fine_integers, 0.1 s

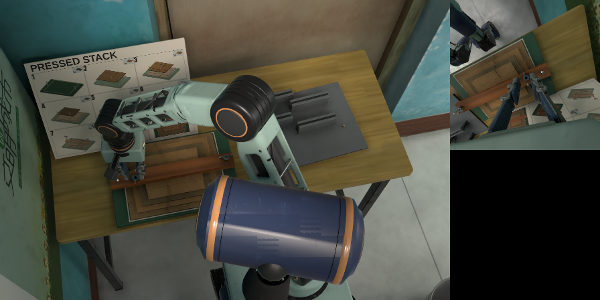R 377 345 869, 0 0 -100, 18 98 0, 26. Camera -247 237 2163, 44 -10 -89, -21 -98 0
37730,34525,86946,-2813,-31288,32,2624

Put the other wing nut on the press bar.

37737,34538,86918,-2875,-31289,82,2624
